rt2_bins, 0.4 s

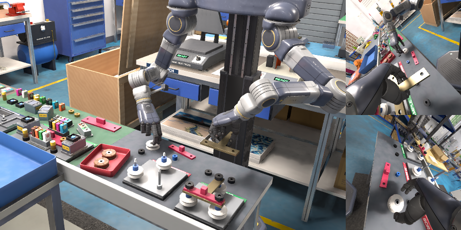R 385 -142 48, 0 0 -100, 55 84 0, 60, tips 15 9 124, 24 84 125, 6 84 125, -10 40 66, -22 39 60. L 423 179 151, 0 0 -100, 0 100 0, 22, tips 15 -28 124, 24 -65 125, 6 -65 125, -10 -43 56, -22 -42 51. Base. Camera 1419 593 746, -77 -48 -43, -54 84 3

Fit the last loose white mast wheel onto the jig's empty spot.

0 128 127 127 128 128 128 94 128 128 128 128 128 128 128 128 128 128 128 128 128 128 128 128 128 128 128 128 128 236 128 128 128 128 128 128 128 128 128 128 128 128 128 128 128 128 128 128
